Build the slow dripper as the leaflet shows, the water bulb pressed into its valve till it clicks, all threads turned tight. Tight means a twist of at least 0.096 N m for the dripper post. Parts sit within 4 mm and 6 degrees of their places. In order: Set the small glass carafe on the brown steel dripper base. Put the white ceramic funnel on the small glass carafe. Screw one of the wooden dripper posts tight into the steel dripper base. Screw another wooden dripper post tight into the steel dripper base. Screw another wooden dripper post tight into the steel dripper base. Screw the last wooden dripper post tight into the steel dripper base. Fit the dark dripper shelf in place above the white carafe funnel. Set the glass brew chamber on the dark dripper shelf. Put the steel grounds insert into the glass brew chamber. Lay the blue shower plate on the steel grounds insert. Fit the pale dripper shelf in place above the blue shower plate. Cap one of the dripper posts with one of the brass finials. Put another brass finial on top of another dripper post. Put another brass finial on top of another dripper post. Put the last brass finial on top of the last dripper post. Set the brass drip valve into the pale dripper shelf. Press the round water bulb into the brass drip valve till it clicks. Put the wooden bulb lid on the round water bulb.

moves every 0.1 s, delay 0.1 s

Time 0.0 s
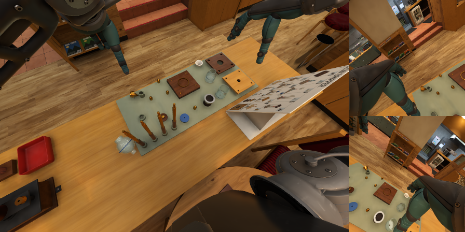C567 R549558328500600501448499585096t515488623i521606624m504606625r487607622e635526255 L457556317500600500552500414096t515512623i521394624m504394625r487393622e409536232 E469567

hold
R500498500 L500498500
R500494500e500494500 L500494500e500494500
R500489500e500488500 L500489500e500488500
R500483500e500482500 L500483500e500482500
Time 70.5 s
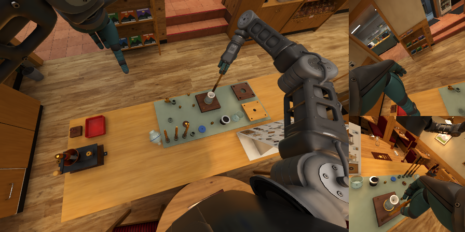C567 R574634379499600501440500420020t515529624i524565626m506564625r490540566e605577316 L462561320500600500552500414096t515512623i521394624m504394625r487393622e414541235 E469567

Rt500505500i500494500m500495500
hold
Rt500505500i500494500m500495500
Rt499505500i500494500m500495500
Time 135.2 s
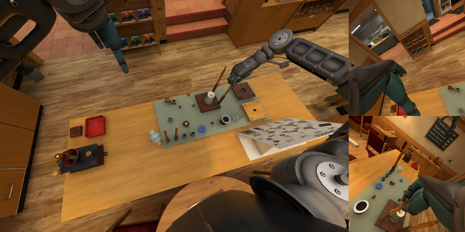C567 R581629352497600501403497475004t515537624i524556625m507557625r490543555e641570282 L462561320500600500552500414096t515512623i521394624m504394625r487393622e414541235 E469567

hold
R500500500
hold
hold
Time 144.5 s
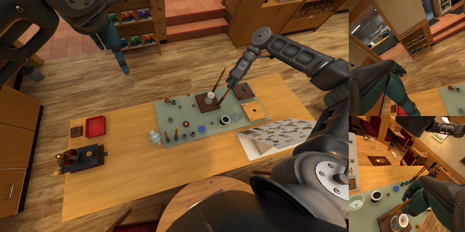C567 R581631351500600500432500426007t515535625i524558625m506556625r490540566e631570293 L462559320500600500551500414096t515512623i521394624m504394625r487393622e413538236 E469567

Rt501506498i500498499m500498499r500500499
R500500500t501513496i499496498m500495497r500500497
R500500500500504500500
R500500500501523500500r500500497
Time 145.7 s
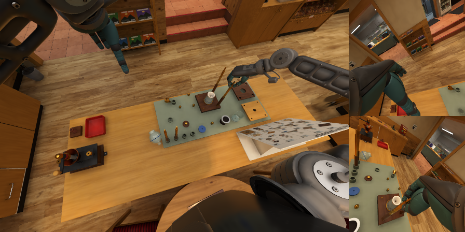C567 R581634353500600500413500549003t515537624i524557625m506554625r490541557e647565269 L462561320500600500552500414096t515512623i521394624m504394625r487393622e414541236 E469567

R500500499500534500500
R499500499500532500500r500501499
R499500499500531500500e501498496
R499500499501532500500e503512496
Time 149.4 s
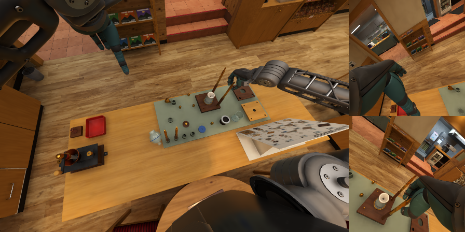C567 R581631350500600500474500597020t515529624i524564625m507564625r490540566e647563261 L462559320500600500551500414096t515512623i521394624m504394625r487393622e412538236 E469567

R501499502500468501500
R500499502500467501500
R500500501500466501500
R499500501500465501500
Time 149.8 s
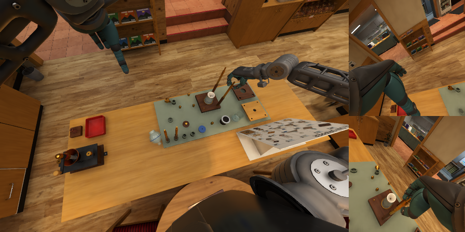C567 R581634352500600500431500572020t515529624i524564625m507564625r490540566e648563265 L462561320500600500552500414096t515512623i521394624m504394625r487393622e414541236 E469567

R499500501500461500500
R499500500500454500500
R499500501500448500500
R499500501500445500500
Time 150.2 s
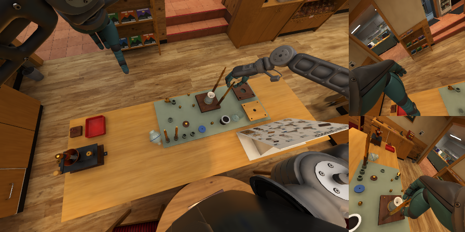C567 R581634353500600500403500523020t515529624i524564625m507564625r490540566e645567273 L462561320500600500552500414096t515512623i521394624m504394625r487393622e414541236 E469567

R499500501500444500500
R499500500500443500500
R499500500500450500500
R500500500499471499500
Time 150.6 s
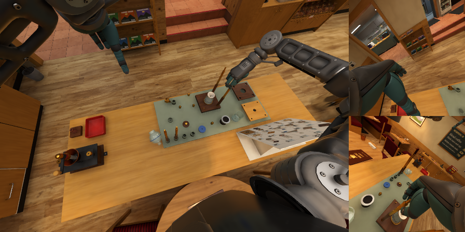C567 R581634353499600501416499445020t515529624i524564625m507564625r490540566e636572290 L462562320500600500552500414096t515512623i521394624m504394625r487393622e414541236 E469567

R501501500500490499500
R501501500
hold
hold
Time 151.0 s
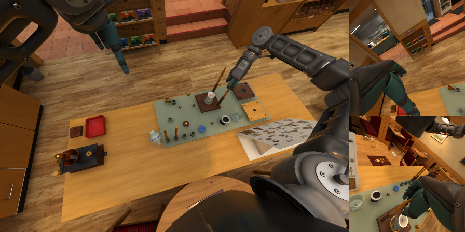C567 R581634353499600501433500426020t515529624i524564625m507564625r490540566e632573295 L462561320500600500552500414096t515512623i521394624m504394625r487393622e414541236 E469567

hold
Rt500504500i500495500m500495500
hold
Rt500504500i500495500m500495500
Rt500504500i500495500m500495500
Ri500495500m500495500
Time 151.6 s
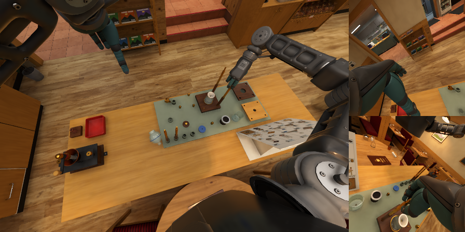C567 R581634353499600501433500426011t515533624i524559625m507560625r490540566e632573295 L462561320500600500552500414096t515512623i521394624m504394625r487393622e414541236 E469567

Rt500502500i500494500m500494500
Ri500498499m500499499
Rt500507498i499496498m499497498r500500499
Rt501514495i498495497m499495496r500500497
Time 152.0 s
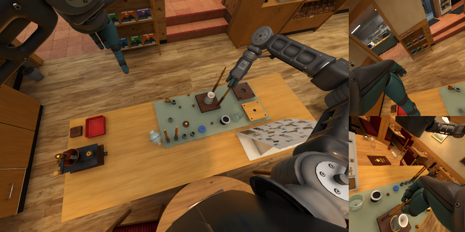C567 R580634353499600501433500426007t515534625i524556626m507556626r490540566e632573295 L462561320500600500552500414096t515512623i521394624m504394625r487393622e414541236 E469567

Rt502516494i498493497m499493497
Ri498492497r500500497
Rr500500497
R500499500500506500500
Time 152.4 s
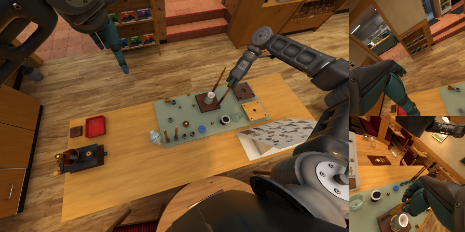C567 R581634353499600501433500426003t515536624i524556625m506554625r490540562e632573295 L462561320500600500552500414096t515512623i521394624m504394625r487393622e414541236 E469567

R500499500500527500500r500500497
R501500499500547499500
R501500499500556500500i498491497m500496498r500501497
R501500499500556500500e526491456
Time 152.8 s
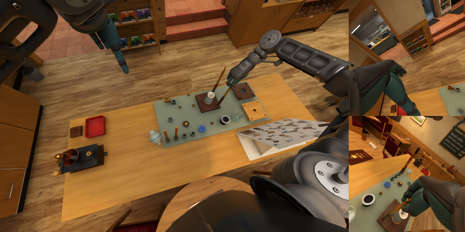C567 R581634353500600501407501463003t515537624i524556625m505553624r490540559e637571289 L462561320500600500552500414096t515512623i521394624m504394625r487393622e414541236 E469567

R501500499500555500500
R500500499501553500500r500501498
R500500499501546501500
R500500499501539501500
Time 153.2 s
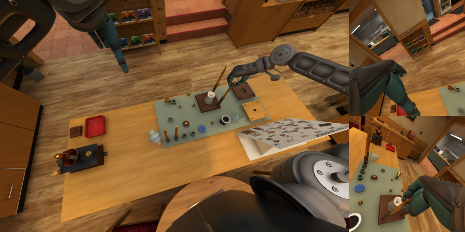C567 R581633353500600500408500539002t515537623i525555625m506553625r490542557e646566272 L462561320500600500552500414096t515512623i521394624m504394625r487393622e414541236 E469567

R500500499500535500500r500501499
R500500499500533500500e502488490
R500500499500532500500
R500500499500532500500e502502495
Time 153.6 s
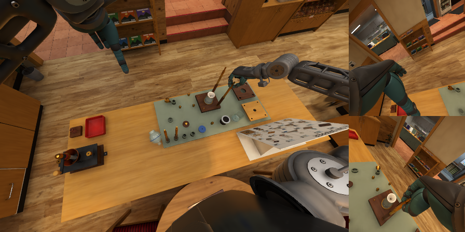C567 R581634352499600500439499579002t515537623i525556626m506554625r490543555e648560265 L462561320500600500552500414096t515512623i521394624m504394625r487393622e414541236 E469567

R500500499500533500500i497490496e502515498
R499500499500537499500e502525503
R499499499500542499500e499526512
R499499500500547500500
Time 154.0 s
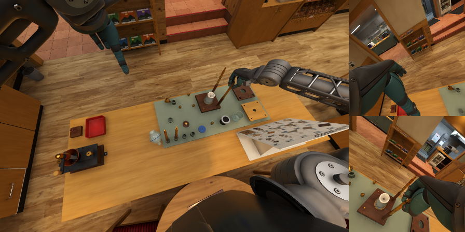C567 R581631350499600500486500599002t514537623i524556626m506554625r490543555e647562262 L462558320500600500551500414096t515512623i521394624m504394625r487393622e413538236 E469567

R499499500500553500500
R499499500500556499500
R499499500500557499500
R499499500500557499500
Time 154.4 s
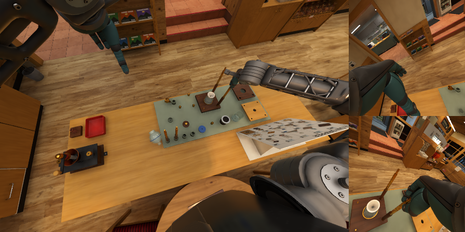C567 R580634352498600501557500582002t514537623i524556626m506554625r490543555e643570278 L462562320500600500552500414096t515512623i521394624m504394625r487393622e414541236 E469567

R500499500499558499500
R499499500499558499500e468502542
R499499500499557499500
R499499500499542499500e479498523
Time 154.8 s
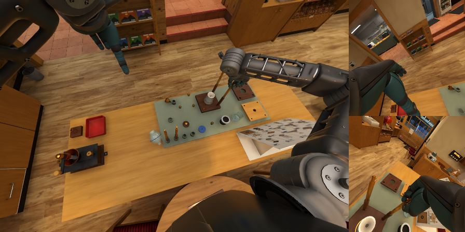C567 R580632350498600501599502511003t514537623i524556626m506554625r490543555e630570294 L462558320500600500551500414096t515512623i521394624m504394625r487393622e413538236 E469567

R500499500499520499500
hold
hold
Rt503513496i497489496
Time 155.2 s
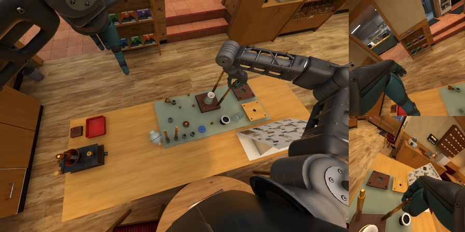C567 R580632350499600500599501483002t514537623i524556626m506554625r490543555e624569300 L462559320500600500551500414096t515512623i521394624m504394625r487393622e412538236 E469567

Rt501506498i499495498m500498499
R500499499t500499500i500501500m500501500
Rt500498500i500503500m500503500
R500499500500496500500t500496500i500504500m500504500
R500500500500477500500t500493500i500508499m500509500r500499503
R501500499500457501500i499507499r500498506
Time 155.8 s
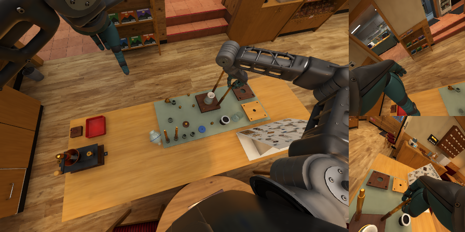C567 R580632350499600500599501485008t514534624i525559626m506557625r490543555e625569300 L462559320500600500551500414096t515512623i521394624m504394625r487393622e412538236 E469567

R502500498500446500500t501497501i499504500r500498508
R501500499500444500500
R500500500500443500500m501501500r500500504e531501454
R501500500500443501500i500499500r500500503
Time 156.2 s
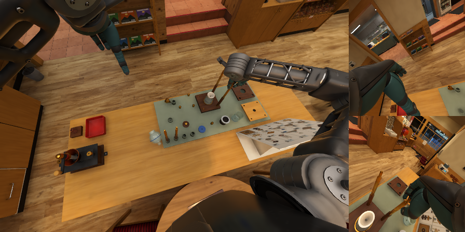C567 R580632350499600500584501554021t515529624i524565625m506564625r490540563e635569288 L462559320500600500550500414096t515512623i521394624m504394625r487393622e412538236 E469567

R502500500500443501500e527502446 Le500501500
R501499500500445501500
R500501500500449501500e513491463 Le499500500
R501501500500453501500e506478476
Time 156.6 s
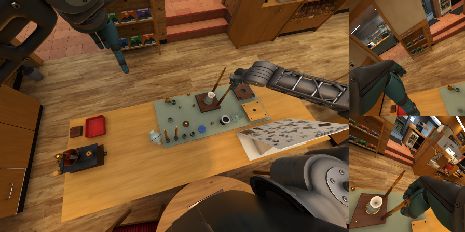C567 R581634352499600500516500599020t515529625i524564625m507565625r490540566e647572270 L462561320500600500552500414096t515512623i521394624m504394625r487393622e414541236 E469567

R502500501500458501500e501473489
R502500502500464501500e498477498
R501500502500467501500
R500499501500468501500
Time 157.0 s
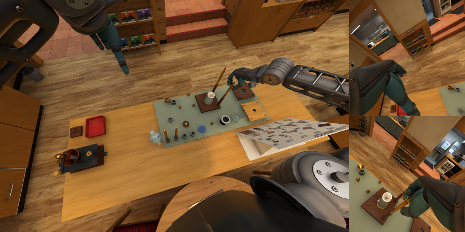C567 R581631350500600500457500590020t515529625i524564625m507565625r490540566e647559261 L462559320500600500551500414096t515512623i521394624m504394625r487393622e413539236 E469567

R500500501500466501500
R500500501500465500500
R499500501500464500500
R499500500500459500500
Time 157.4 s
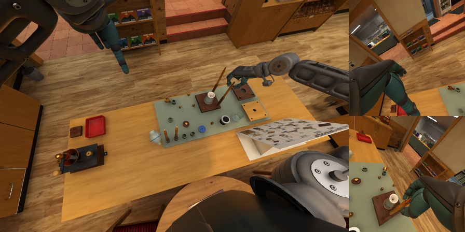C567 R581634352500600500419499559020t515529625i524564625m507565625r490540566e647564266 L462561320500600500552500414096t515512623i521394624m504394625r487393622e414542236 E469567

R499500500500452501500
R499499501500446501500
R499500501500444500500
R499500501500443499500
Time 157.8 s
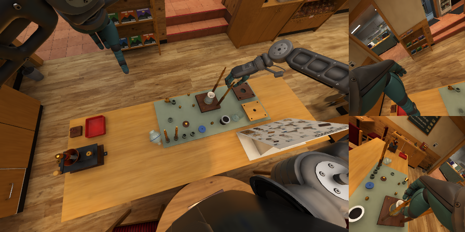C567 R581634353499600501400499496020t515529625i524564625m507565625r490540566e643569279 L462561320500600500552500414096t515512623i521394624m504394625r487393622e414542236 E469567

R499500500500443499500
R499500500499457500500
R500501500499480499500
hold
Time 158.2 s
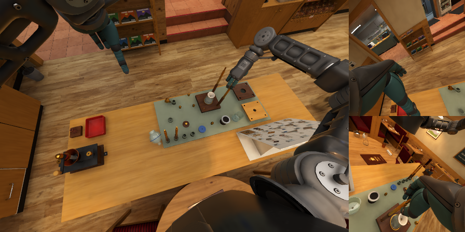C567 R580634353498600500430499428020t515529625i524564625m507565625r490540566e632573295 L462561320500600500552500414096t515512623i521394624m504394625r487393622e414542236 E469567

R501501500
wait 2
Rt500502500i500499500
Rt500506500i500495500m500496501
hold
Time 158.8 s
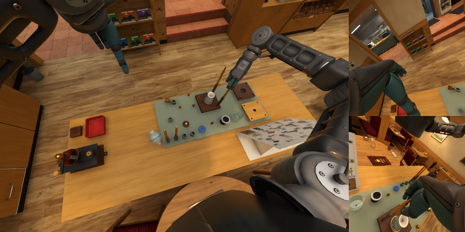C567 R581634353500600500433500426020t515529625i524564625m507565625r490540566e631573296 L462561320500600500552500414096t515512623i521394624m504394625r487393622e414542236 E469567

Rt500506500i500495500m500495500
Rt500505500i500495500m500494500
Rt500500499i500495500m500494500
Ri500495500m500494500
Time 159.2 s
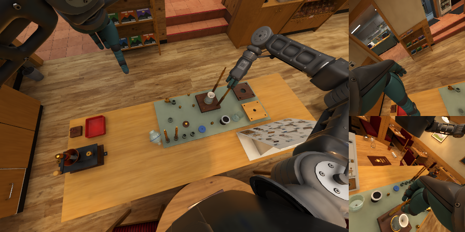C567 R581634353500600500433500426008t515535625i524558626m507559626r490540566e632573296 L462561320500600500552500414096t515512623i521394624m504394625r487393622e414542236 E469567

Rt500505499i500499499m500499499
Rt501512497i499497498m499498498r500500499
Rt501518495i498495498m499496497r500500497
Rt502519493i498492497m499493496
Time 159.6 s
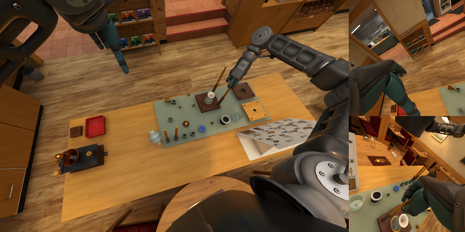C567 R581634353500600500433500426006t515535625i524556625m506556625r490540566e632573296 L462561320500600500552500414096t515512623i521394624m504394625r487393622e414542236 E469567

Rt502517494r500500497
Rr500500497
R500499499500514500500
R500499499501536500500m500494498r500500497
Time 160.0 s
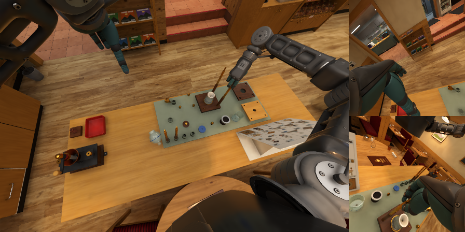C567 R581634353500600500432500427003t515537624i524556625m506555624r490540561e631573296 L462561320500600500552500414096t515512623i521394624m504394625r487393622e414542236 E469567

R500500499501552500500
R501500499500557500500m500495498r500501497e527491457 Le500499500
R501500499500557501500
R500500499501555501500
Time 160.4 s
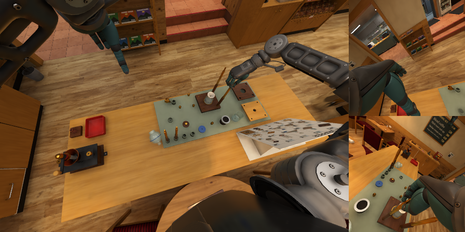C567 R581634353500600500400500491003t514537624i524556625m506555625r490541558e641570283 L462562320500600500552500414096t515512623i521394624m504394625r487393622e414542236 E469567

R500500499500550500500i498492497r500501498
R500500499500543500500
R500500499501537500500
R500500499501534500500
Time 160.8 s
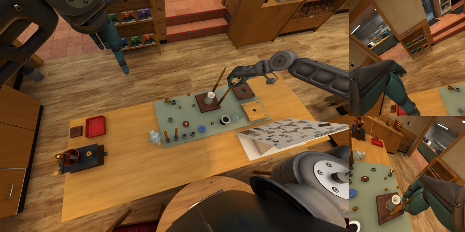C567 R581631351500600500418500557003t514538624i524556625m506555625r490542556e646562266 L462558320500600500551500414096t515512623i521394624m504394625r487393622e413538236 E469567

R500500499500533500500
R500500499500532501500
R500500500500532500500e501505498
R500500500500535500500e503520499
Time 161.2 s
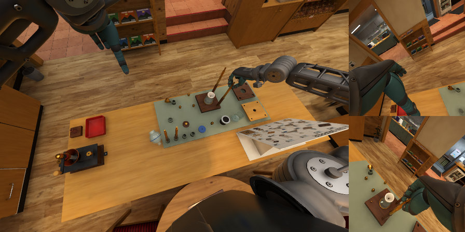C567 R581631350499600500453499588003t514538624i524556625m506555625r490542556e647556261 L462558320500600500551500414096t515512623i521394624m504394625r487393622e413538236 E469567

R499500500500540500500e502528505
R499499500501544500500t503515495i497490496r500501500e497523516
R500499500501549499500
R500499500500554500500
